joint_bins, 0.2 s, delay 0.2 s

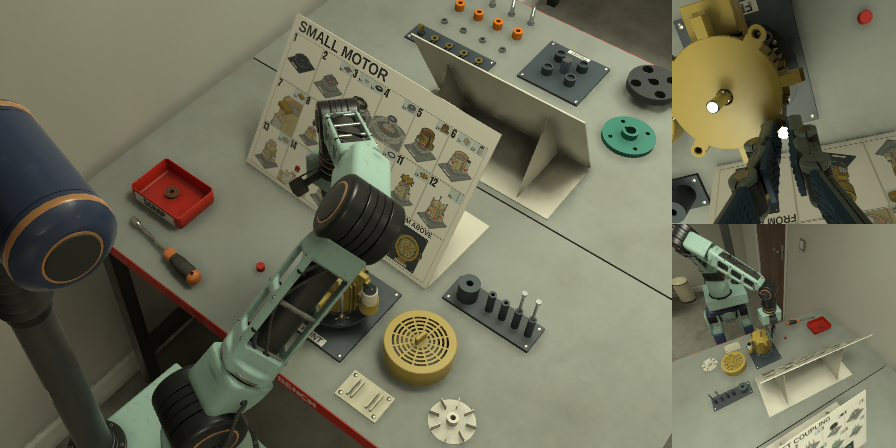R joints 18 43 57 98 -41 62 -132, 501 184 182, 0 0 -100, -7 100 0, 9. Torso joints 428. Base. Camera -235 -498 1458, 45 42 -78, 69 -72 1

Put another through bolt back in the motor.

125 126 123 128 132 126 146 0 128 128 128 128
